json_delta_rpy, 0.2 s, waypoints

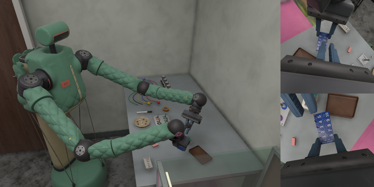R 1004 -45 121, 9 35 -93, 98 -22 1, 40. L 1004 25 184, -15 -69 -71, -98 22 0, 12. Camera 1194 -897 988, -40 76 -51, 89 45 -3

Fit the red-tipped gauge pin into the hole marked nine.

{"right": {"position": {"x": 0.1, "y": -0.4, "z": 0.3}, "rotation": {"roll": 0.1, "pitch": 0.0, "yaw": 0.0}, "grip": 0.27}, "left": {"position": {"x": -2.8, "y": -15.7, "z": -12.0}, "rotation": {"roll": 0.1, "pitch": 0.0, "yaw": 0.0}}}
